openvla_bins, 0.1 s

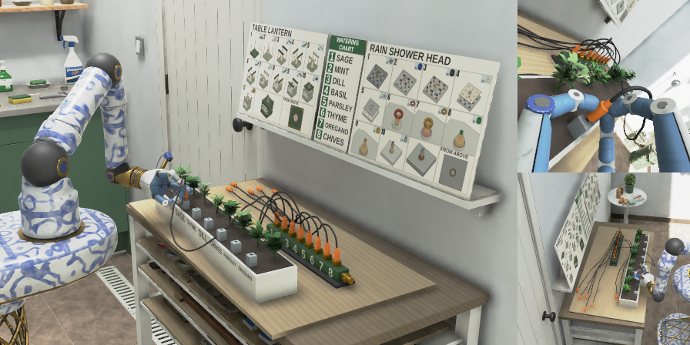R -201 56 1885, 86 23 -46, -48 2 -88, 7, tips 0 -15 134, 8 9 131, -4 7 131. Base. Camera 1623, 0 -95 -31

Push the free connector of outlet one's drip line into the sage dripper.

128 128 128 128 128 128 0 128 130 126 126 126 125 130 126 125 128 128 128
